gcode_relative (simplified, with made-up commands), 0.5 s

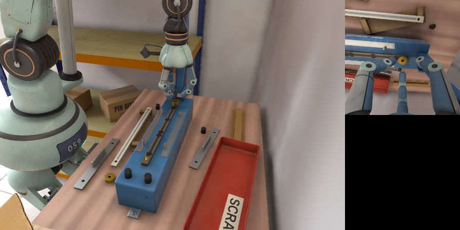R 371 108 130, -1 0 -100, 36 93 0, 34, tips 0 -25 146, 21 13 146, -22 13 146. Base. Camera 570 -490 453, -28 79 -54, 94 33 1

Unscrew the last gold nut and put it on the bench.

G91 G1 X1.7 Y0.2 Z-22.6 A0.0 B0.0 C0.0 S34.5
